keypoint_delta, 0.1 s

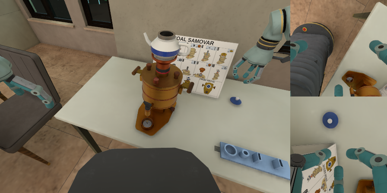R 455 386 472, 0 100 0, -80 0 -59, 31, tips 0 -24 147, 20 12 147, -21 12 147. L -317 261 204, 0 100 0, -60 0 80, 118, tips 0 67 147, 58 -34 147, -58 -33 147. Base. Camera 570, 0 74 67, 100 0 0

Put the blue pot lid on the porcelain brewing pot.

R536552502505499504497500499t500500500i500500500m500500500 L500500500497500504503500496t500501500i499500500m500500500 B500500500
